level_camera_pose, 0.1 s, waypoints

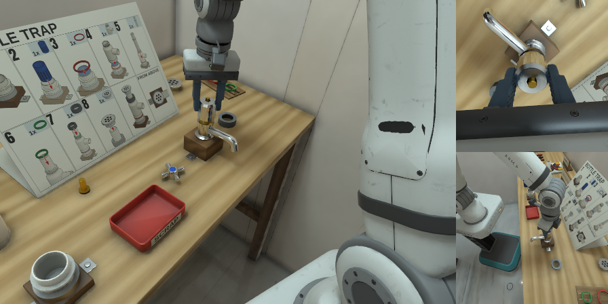R -1 380 600, 0 100 0, -97 0 -23, 39. Camera 1332, 8 65 76, 99 -12 0
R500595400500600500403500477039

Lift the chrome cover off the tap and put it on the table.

R500586400500600500402500478031
